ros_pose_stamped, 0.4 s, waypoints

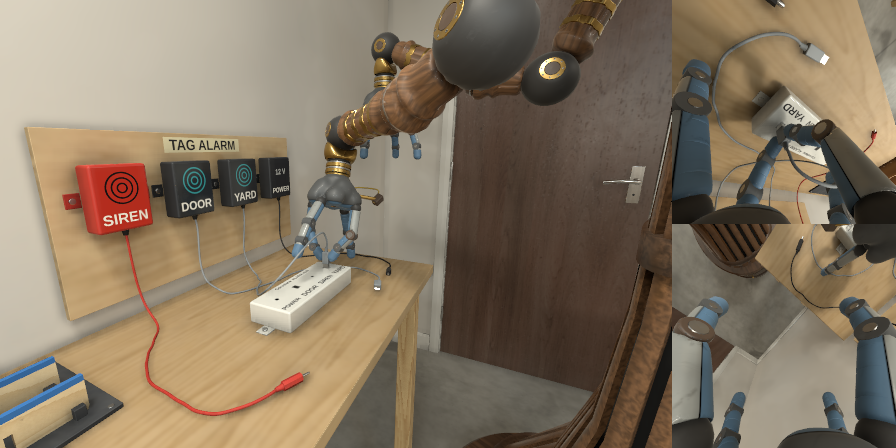R 585 43 292, 1 3 -100, 95 30 2, 195, tips 0 -110 179, 109 0 179, 0 109 179, -109 0 179. L 471 343 72, -13 29 -95, -93 -37 1, 8, tips 0 13 177, 129 0 171, 0 -15 178, -117 0 177. Base. Camera -78 767 302, 75 -62 -23, -64 -77 -1
right_pose: {position: {x: 0.5846, y: 0.0432, z: 0.2916}, orientation: {x: -0.591, y: -0.806, z: -0.015, w: 0.003}}
right_gripper: {position: 0.1954}
right_thumb: {thumb_x: 0.0000, thumb_y: -0.1096, thumb_z: 0.1789}
right_index: {index_x: 0.1094, index_y: 0.0000, index_z: 0.1790}
right_middle: {middle_x: 0.0000, middle_y: 0.1094, middle_z: 0.1790}
right_ring: {ring_x: -0.1094, ring_y: 0.0000, ring_z: 0.1790}
left_pose: {position: {x: 0.4711, y: 0.3429, z: 0.0724}, orientation: {x: -0.815, y: 0.555, z: 0.139, w: 0.086}}
left_gripper: {position: 0.0084}
left_thumb: {thumb_x: 0.0000, thumb_y: 0.0129, thumb_z: 0.1774}
left_index: {index_x: 0.1292, index_y: 0.0000, index_z: 0.1707}
left_middle: {middle_x: -0.0001, middle_y: -0.0151, middle_z: 0.1782}
left_ring: {ring_x: -0.1171, ring_y: 0.0000, ring_z: 0.1767}
base: {forward: 0.0000, left: 0.0000, turn_left: 0.000}

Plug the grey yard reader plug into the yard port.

right_pose: {position: {x: 0.5847, y: 0.0433, z: 0.2915}, orientation: {x: -0.591, y: -0.806, z: -0.014, w: 0.003}}
left_pose: {position: {x: 0.4701, y: 0.3432, z: 0.0585}, orientation: {x: -0.815, y: 0.556, z: 0.138, w: 0.085}}
left_gripper: {position: 0.0000}
left_thumb: {thumb_x: 0.0000, thumb_y: -0.0210, thumb_z: 0.1503}
left_index: {index_x: 0.1192, index_y: 0.0000, index_z: 0.1751}
left_middle: {middle_x: 0.0002, middle_y: 0.0338, middle_z: 0.1334}
left_ring: {ring_x: -0.1162, ring_y: 0.0000, ring_z: 0.1774}
base: {forward: 0.0001, left: -0.0001, turn_left: 0.000}
